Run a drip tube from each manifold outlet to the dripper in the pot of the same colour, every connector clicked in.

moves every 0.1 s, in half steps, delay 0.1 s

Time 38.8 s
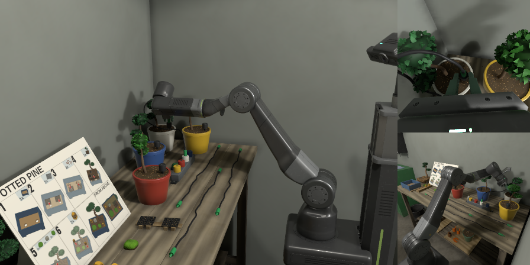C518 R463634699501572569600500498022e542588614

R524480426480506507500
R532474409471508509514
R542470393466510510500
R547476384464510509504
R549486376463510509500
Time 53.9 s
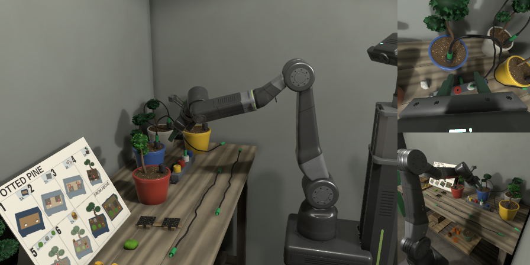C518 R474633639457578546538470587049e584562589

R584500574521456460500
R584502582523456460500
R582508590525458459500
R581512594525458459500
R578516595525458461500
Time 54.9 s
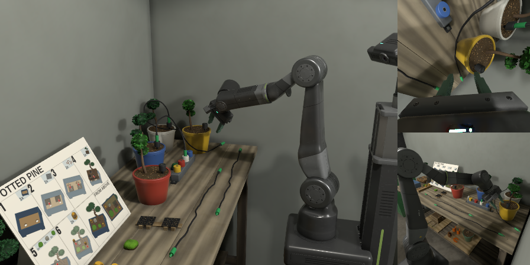C518 R516639686475582552437446555049e594561596

R537540588524456463500
R525544585527458460500
R513548576528460456500
R504550563526464455500
R500542548523470460500
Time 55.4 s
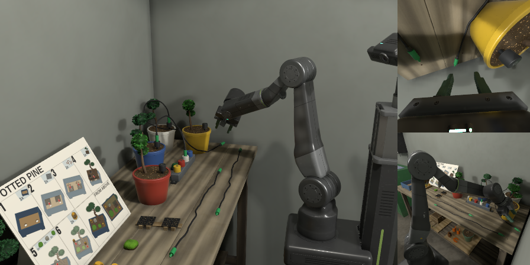C518 R526651709482577561406468513049e586564608

R498532532518474470500
R498520516514482479500
R498512508509490488500
R499504502503494495500
R502502499501498498500
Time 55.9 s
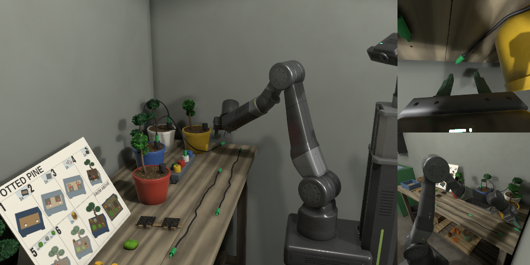C518 R525659717488571569401493490049e579568616

R501498498
hold
R501500498
R501508498
R501518496502498501496
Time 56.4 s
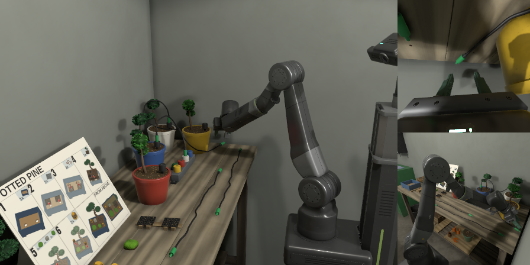C518 R525659717488571569401494489049e579568616

R501528496
R501534496
R501534498
R501528498
R501520498
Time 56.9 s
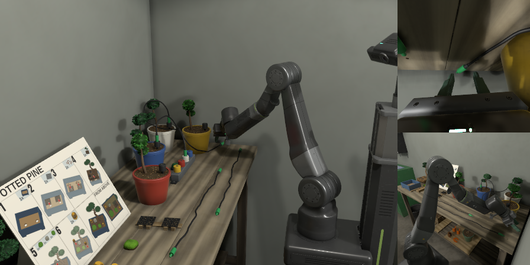C518 R525667717487570570401494488045e577570620

R501510498
R501504498
hold
hold
R502500499500498500460
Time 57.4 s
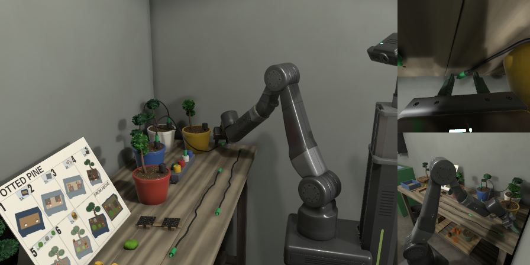C518 R525670717487570570401494488045e576571622

R502500499500498500460
R502500499499500502460
hold
R500498500500500500474
hold
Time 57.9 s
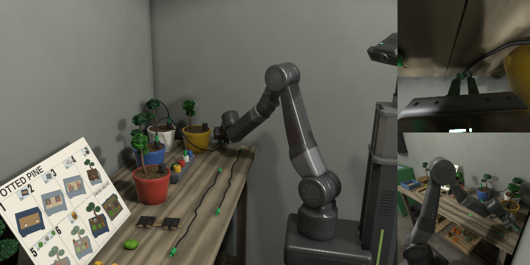C518 R525670717486570570401493487012e577571622

R501498498
hold
hold
hold
hold
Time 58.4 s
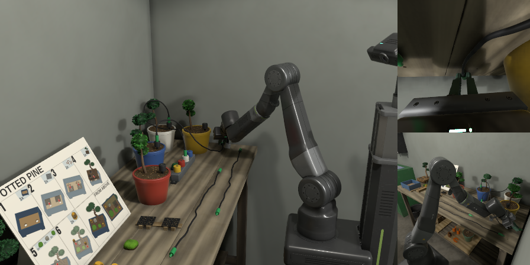C518 R525670717487571570401494487012e577571622

hold
R501498498
hold
R499498496
hold
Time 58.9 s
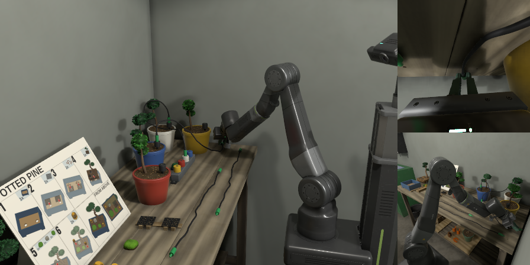C518 R525670717487571570401494487012e577571622

hold
hold
R503494497498502501500
R504490493494504507500
R508484486491506512500
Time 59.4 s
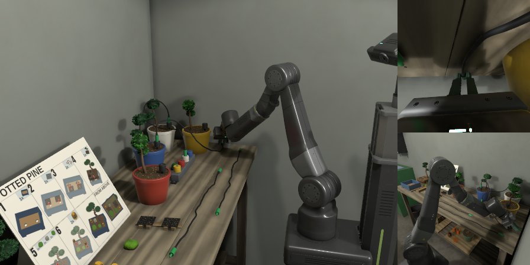C518 R525670716486571569401493488012e577571621

R514478477485508517500
R519474468477512525500
R519470458472514530500
R514470448467518531500
R505472443464522528500
